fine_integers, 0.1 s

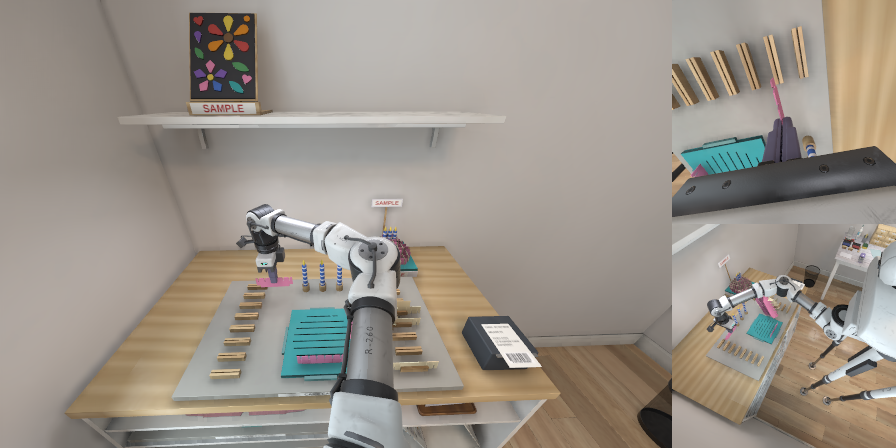R 821 179 105, -1 -2 -100, 100 -1 -1, 0. Base. Camera 261 -3 620, 87 -3 -49, -4 -100 0
82150,17897,10496,22224,22077,-312,38,0,0,0

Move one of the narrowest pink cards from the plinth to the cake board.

84920,22719,9996,22095,21946,-416,37,8,0,-3
